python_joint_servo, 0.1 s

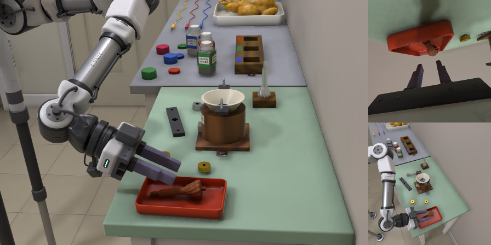R joints 23 101 115 102 143 94 -122, 616 -509 67, 89 -20 -41, 22 98 0, 34. Torso joints 602. Camera 637 -1213 512, 1 90 -44, 100 -4 -5
arm.servo_j([0.404, 1.768, 2.013, 1.780, 2.503, 1.639, -2.125])
arm.gripper.move(0.034)
torso.move(0.602)

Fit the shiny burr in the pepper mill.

arm.servo_j([0.325, 1.857, 1.943, 1.835, 2.392, 1.595, -2.025])
arm.gripper.move(0.037)
